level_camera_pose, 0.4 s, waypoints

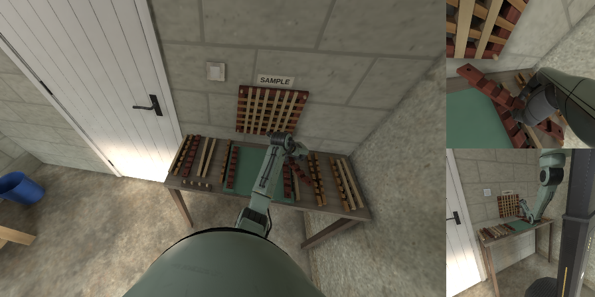R 360 708 538, 9 100 3, 92 -9 37, 13, tips 20 33 149, 21 77 150, 8 54 76, -14 52 68. Base. Head 1 49. Camera 796, 0 76 66, 100 0 0
R590677385509600503592491537013t500500500i500500500m500500500r500500500 B500500500 E500500

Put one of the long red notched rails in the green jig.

R573677398505600506565492575000t501514496i502485496 E500501
